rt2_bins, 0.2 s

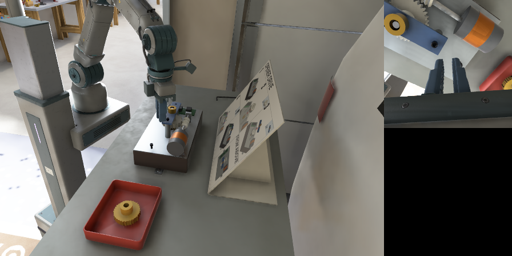R -85 -499 155, 0 1 -100, -57 -82 0, 12. Base. Camera -649 -911 573, 73 40 -55, 50 -86 5

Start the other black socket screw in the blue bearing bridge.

0 118 128 123 128 128 208 225 128 128 128
